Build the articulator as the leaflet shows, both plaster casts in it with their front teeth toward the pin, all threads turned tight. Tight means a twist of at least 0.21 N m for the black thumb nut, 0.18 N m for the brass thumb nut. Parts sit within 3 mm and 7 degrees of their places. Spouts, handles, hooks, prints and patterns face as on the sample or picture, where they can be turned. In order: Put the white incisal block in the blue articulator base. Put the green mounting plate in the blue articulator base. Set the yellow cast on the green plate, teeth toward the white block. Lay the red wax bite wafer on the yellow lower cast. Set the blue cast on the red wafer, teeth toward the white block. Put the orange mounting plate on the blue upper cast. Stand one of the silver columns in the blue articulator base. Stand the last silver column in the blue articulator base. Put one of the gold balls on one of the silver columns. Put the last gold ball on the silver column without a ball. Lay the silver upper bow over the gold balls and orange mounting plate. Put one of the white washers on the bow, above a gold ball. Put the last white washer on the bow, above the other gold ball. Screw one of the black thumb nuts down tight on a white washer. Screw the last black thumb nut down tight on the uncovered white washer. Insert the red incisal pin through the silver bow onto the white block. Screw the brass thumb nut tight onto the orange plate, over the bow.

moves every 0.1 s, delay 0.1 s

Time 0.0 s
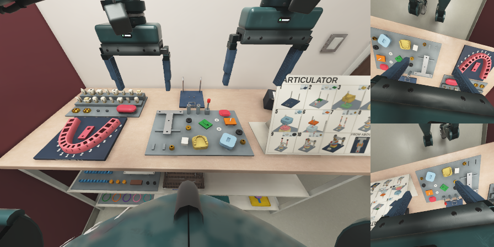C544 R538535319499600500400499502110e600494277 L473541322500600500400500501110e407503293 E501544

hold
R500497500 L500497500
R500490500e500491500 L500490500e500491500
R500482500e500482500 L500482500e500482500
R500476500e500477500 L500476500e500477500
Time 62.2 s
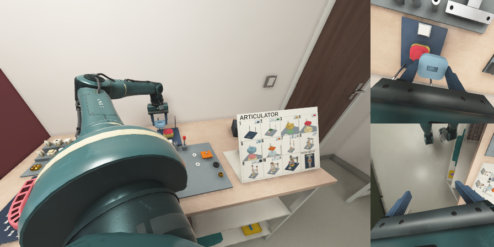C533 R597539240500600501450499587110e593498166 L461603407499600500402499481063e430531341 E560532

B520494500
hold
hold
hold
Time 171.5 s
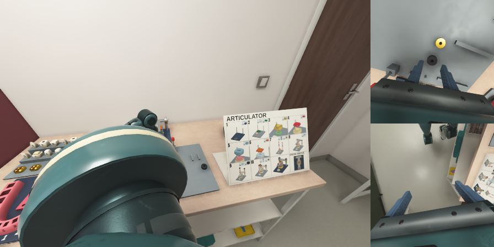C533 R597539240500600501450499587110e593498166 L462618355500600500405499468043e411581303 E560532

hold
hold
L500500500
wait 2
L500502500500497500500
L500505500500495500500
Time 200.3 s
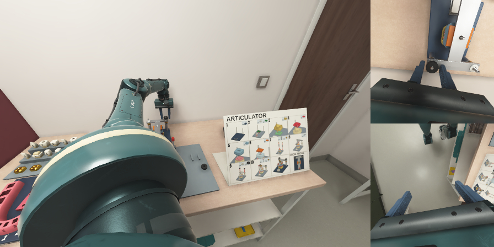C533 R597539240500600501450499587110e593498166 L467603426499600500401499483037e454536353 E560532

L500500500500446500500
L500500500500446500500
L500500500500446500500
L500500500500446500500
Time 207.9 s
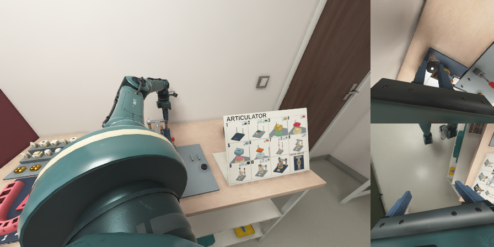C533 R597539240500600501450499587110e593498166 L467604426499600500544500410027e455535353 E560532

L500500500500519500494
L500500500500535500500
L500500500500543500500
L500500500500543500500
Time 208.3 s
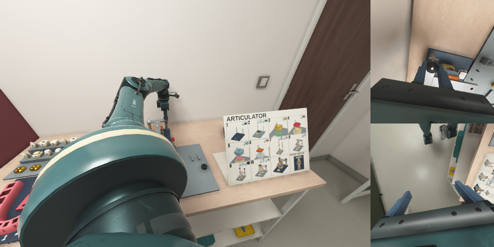C533 R597539240500600501450499587110e593498166 L467604426499600500512500401027e455535353 E560532

L500500500500533500500
L500500500500522500500
L500500500500516500500
L500500500500515500500
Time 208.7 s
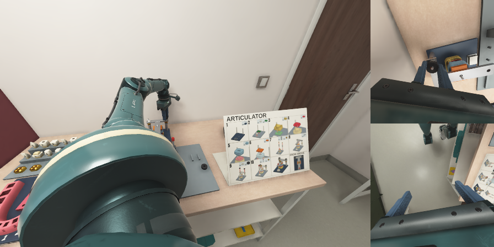C533 R597539240500600501450499587110e593498166 L467604426499600500469499405027e455535353 E560532

L500500500500515500500
L500500500500517500500
L500500500500527500500
L500500500500538500500
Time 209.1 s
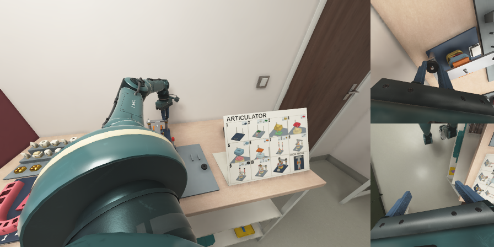C533 R597539240500600501450499587110e593498166 L467604426499600500447499415027e455536353 E560532

L500500500500544500500
L500500500500543500500
L500500500500533500500
L500500500500522500500
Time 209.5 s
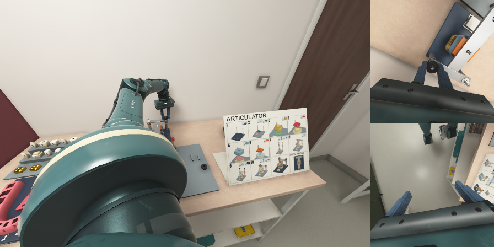C533 R597539240500600501450499587110e593498166 L467604426499600500408499460027e454536353 E560532

L500500500500516500500
L500500500500515500500
L500500500500515500500
L500500500500517500500
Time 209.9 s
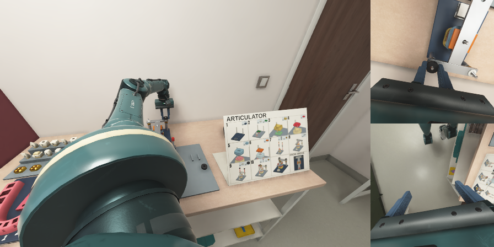C533 R597539240500600501450499587110e593498166 L467604426499600500401499483027e454536353 E560532

L500500500500527500500
L500500500500538500500
L500500500500544500500
L500500500500543500500
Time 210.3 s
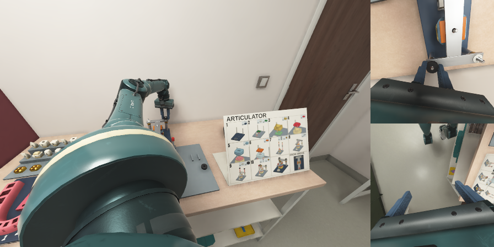C533 R597539240500600501450499587110e593498166 L467604426499600500404499527027e454537353 E560532

L500500500500533500500
L500500500500522500500
L500500500500516500500
L500500500500515500500
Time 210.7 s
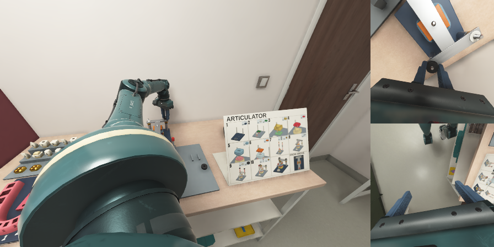C533 R597539240500600501450499587110e593498166 L467604426499600500422499563027e454537353 E560532

L500500500500515500500
L500500500500517500500
L500500500500527500500
L500500500499538500500
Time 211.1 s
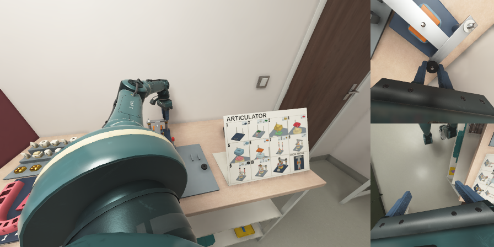C533 R597539240500600501450499587110e593498166 L467604426499600500442499581027e453537353 E560532

L500500500499544500500
L500500500500545500500
L500500500500545500500
L499500500500543500500
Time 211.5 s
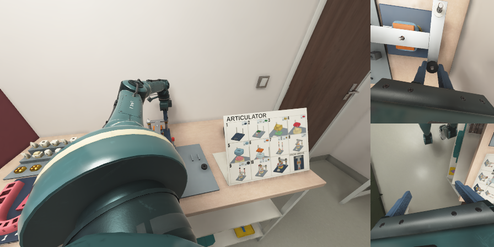C533 R597539240500600501450499587110e593498166 L467604426499600500501500600027e454538353 E560532

L500500500500527500500
L500500500500510500500
hold
hold
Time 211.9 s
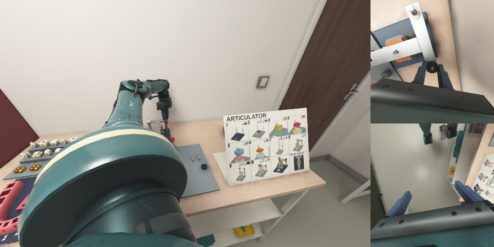C533 R597539240500600501450499587110e593498166 L467604426499600500532500595027e453538353 E560532

L500500500500500500510
hold
hold
hold
L500500500500496500500
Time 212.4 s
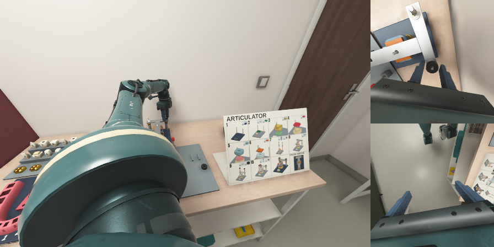C533 R597539240500600501450499587110e593498166 L467604426499600500532500595037e453538353 E560532

L500500500500478500500
L500500500500459500500
L500500500500448500500
L500500500500446500500
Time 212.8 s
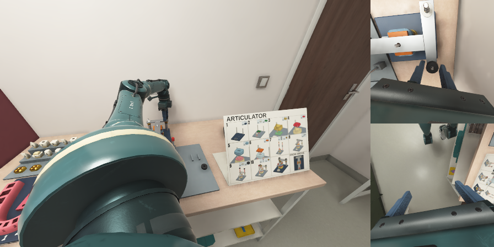C533 R597539240500600501450499587110e593498166 L467604426499600500503500600037e454538353 E560532

L500500500500445500500
L500500500500446500500
L500499500500446500500
L500500500500445500500
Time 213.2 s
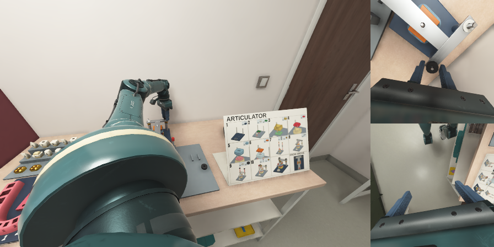C533 R597539240500600501450499587110e593498166 L467604426499600500439500579037e454537353 E560532

L500500500500446500500
L500500500500446500500
L500500500500445500500
L500500500500445500500
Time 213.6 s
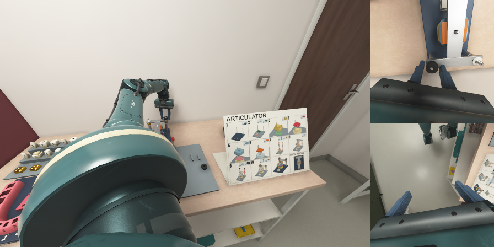C533 R597539240500600501450499587110e593498166 L467604426499600499401499513037e454537353 E560532

L500500500500445500500
L500500500500446500500
L500500500500446500500
L500500500500449500500
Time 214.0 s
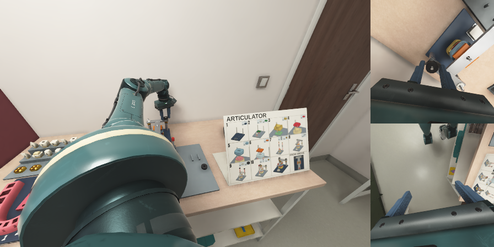C533 R597539240500600501450499587110e593498166 L467604426499600500427499431037e454536353 E560532

L500500500500468500500
L500500500500488500500
hold
hold
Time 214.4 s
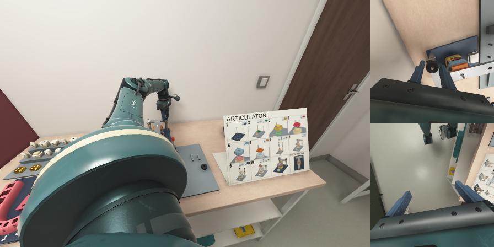C533 R597539240500600501450499587110e593498166 L467604426500600500467500405037e455536353 E560532

L500500500500500500485
hold
hold
hold
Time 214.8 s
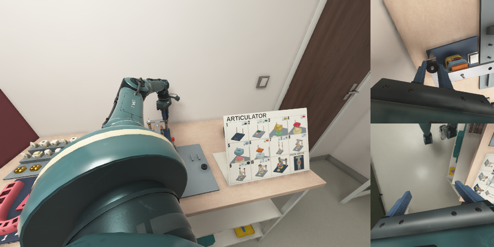C533 R597539240500600501450499587110e593498166 L467604426500600500468500405027e454536353 E560532

L500500500500503500500
L500500500500518500494
L500500500500533500500
L500500500500541500500
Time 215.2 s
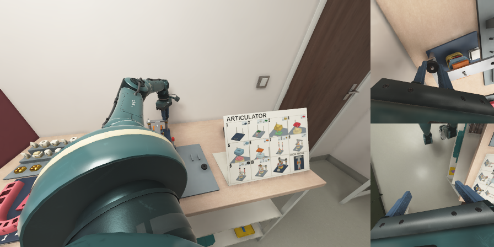C533 R597539240500600501450499587110e593498166 L467604426500600500452500412027e455536353 E560532

L500500500500544500500
L500500500500544500500
L500500500500541500500
L500500500500531500500
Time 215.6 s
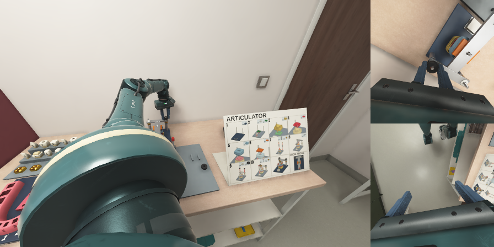C533 R597539240500600501450499587110e593498166 L467604426499600499410499456027e454536353 E560532

L500500500500521500500
L500500500500516500500
L500500500500515500500
L500500500500514500500
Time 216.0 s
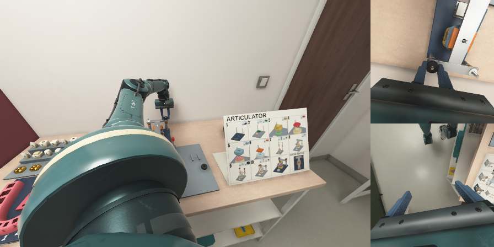C533 R597539240500600501450499587110e593498166 L467604426499600499401499486027e454537353 E560532

L500500500500514500500
L500500500500514500500
L500500500500515500500
L500500500500515500500
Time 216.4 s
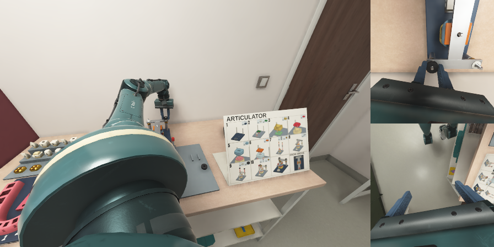C533 R597539240500600501450499587110e593498166 L467604426499600499400499507027e454537353 E560532

L500500500500496500500
hold
hold
hold
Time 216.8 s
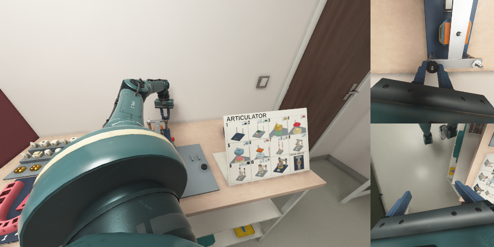C533 R597539240500600501450499587110e593498166 L467604426499600499400499506027e454537353 E560532

hold
L500501500500503500490
L500501500500506500500
L500501500500505500500
hold
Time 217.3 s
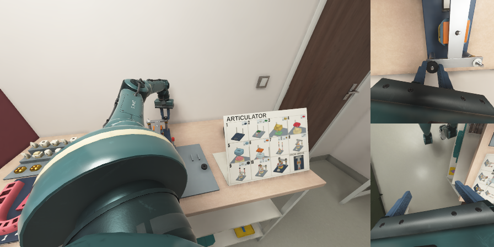C533 R597539240500600501450499587110e593498166 L467604426499600499401499511026e455537353 E560532

hold
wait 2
L500501500500504500500
L500501500500508500500
L500501500500510500500
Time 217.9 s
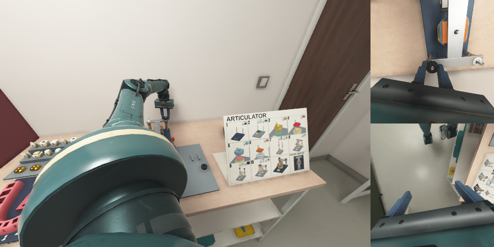C533 R597539240500600501450499587110e593498166 L467604426499600499401499515026e455537353 E560532

L500501500500509500500
hold
hold
L500501500500501500500
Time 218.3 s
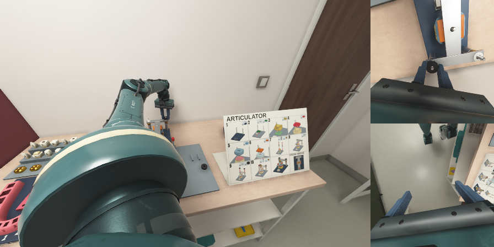C533 R597539240500600501450499587110e593498166 L467604426499600499403499524026e454537353 E560532

hold
L500501500500501500500
L500501500500504500500
L500501500500508500500
L500501500500510500500
L500501500500510500500
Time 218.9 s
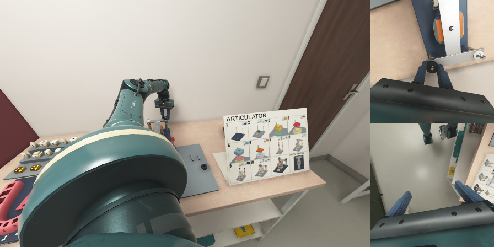C533 R597539240500600501450499587110e593498166 L467604426499600499404499528026e454537353 E560532

L500501500500507500500
hold
hold
L500501500500501500513
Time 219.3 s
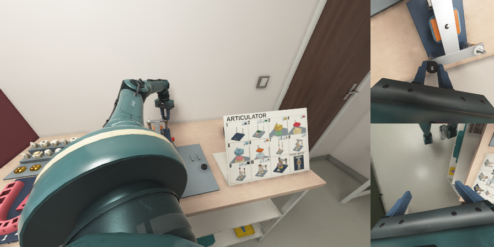C533 R597539240500600501450499587110e593498166 L467604426499600499407499537026e454537353 E560532

hold
hold
hold
hold
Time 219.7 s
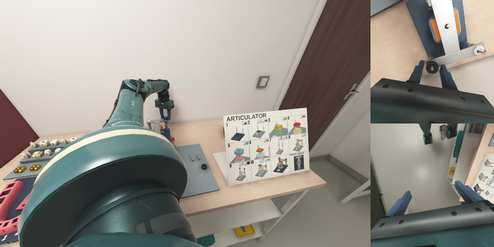C533 R597539240500600501450499587110e593498166 L467604426499600499408499538039e454537353 E560532

hold
L500493500
L501485499
L506477491500498500500
L512473482499497500503
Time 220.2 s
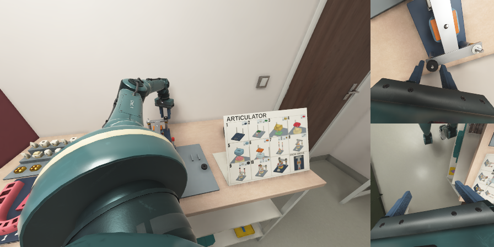C533 R597539240500600501450499587110e593498166 L467601426499600500408499538039e454536353 E560532

L520478470499495500500
L528487460500492500500
L533495455500491500500e475545489
L533498454500491500500e485536490
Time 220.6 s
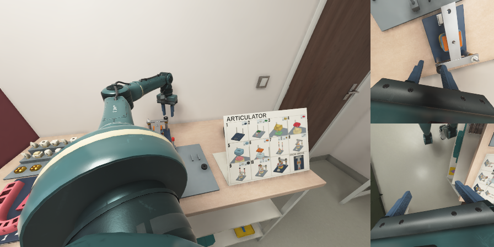C533 R597539240500600501450499587110e593498166 L475593415499600499405499531042e441543349 E560532

L530503453500491500500e488524491
L532506453500491499500
L531509453499491500500
L532510454498491500500
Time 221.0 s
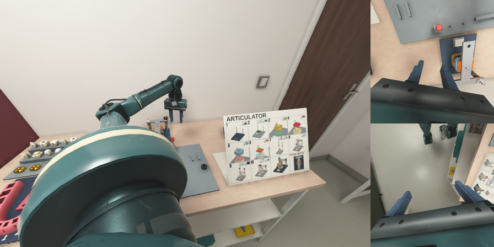C533 R597539240500600501450499587110e593498166 L489593396499600501402499519042e436555345 E560532

L532512454498491500500
L532514454499491499500
L531516454499491499500
L531518454499491500500
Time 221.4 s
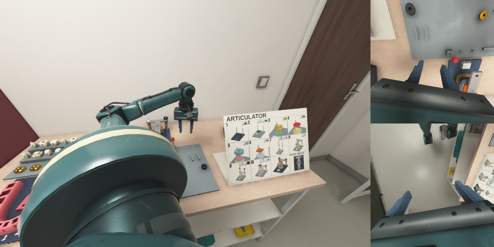C533 R597539240500600501450499587110e593498166 L500597379499600501400499507042e436557345 E560532

L531520456499492500500
L530523456499492500500
L527528459499492499500
L524532463499493499500e538451511
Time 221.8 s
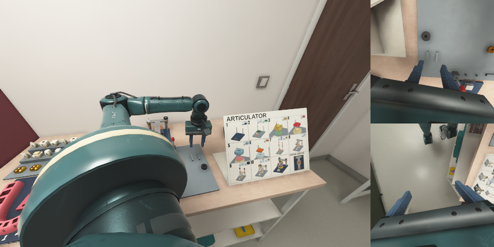C533 R597539240500600501450499587110e593498166 L515605359499600502400499494042e441544348 E560532

L517532474498495500500e536469509
L509528485498497500500e526487506
L504520494e514497504
L501511498
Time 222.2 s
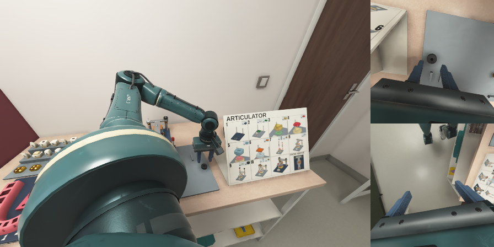C533 R597539240500600501450499587110e593498166 L522617348499600501401499486042e455530352 E560532

hold
L500501500
hold
hold
hold
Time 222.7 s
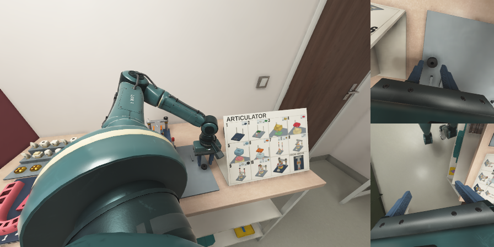C533 R597539240500600501450499587110e593498166 L522620347499600500401499486042e456530353 E560532

L500505500
L500510500
L500514500
L500514500
L500510500
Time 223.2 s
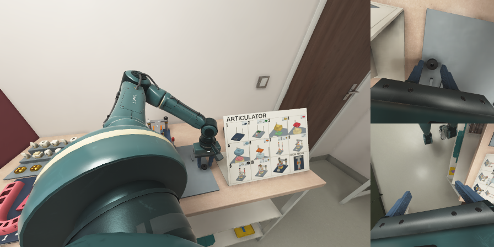C533 R597539240500600501450499587110e593498166 L522624347499600500401499486042e458530353 E560532

L500505500
hold
hold
L500500500500500500480
